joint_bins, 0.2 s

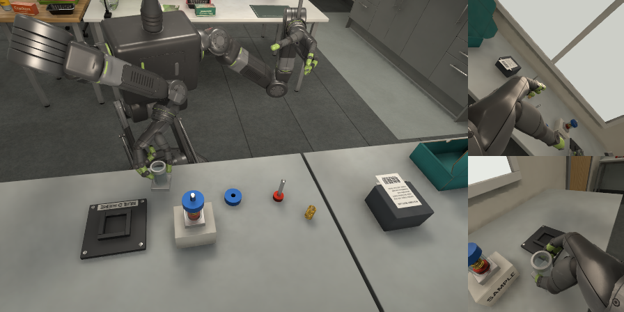R joints 138 16 -123 128 -101 101 28, 475 -151 99, 69 0 -73, 0 -100 0, 34, tips 15 22 124, 24 70 125, 7 71 125, -10 41 57, -22 41 52. L joints 39 49 38 131 88 -86 92, 410 297 313, 36 -92 -16, -92 -38 8, 96, tips 15 12 123, 21 -106 124, 4 -106 125, -13 -107 122, -28 -104 102. Torso joints 155. Camera 961 -248 668, -57 39 -72, 50 86 7

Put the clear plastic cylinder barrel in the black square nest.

133 147 119 134 115 123 115 51 128 128 128 128 128 128 128 128 128 127 129 128 128 128 128 128 128 128 128 128 128 129 255 128 128 128 128 128 128 128 128 128 128 128 128 128 128 128 128
